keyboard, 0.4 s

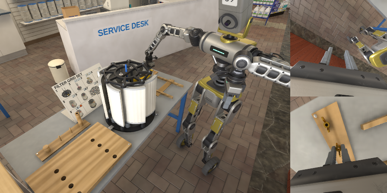R 33 865 1445, 0 100 0, 72 0 -70, 17. L 359 495 559, 0 100 0, 29 0 96, 39. Base. Camera 887, 0 63 77, 100 0 0

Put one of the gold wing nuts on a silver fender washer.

R> a22 r70 s46 q11 x17
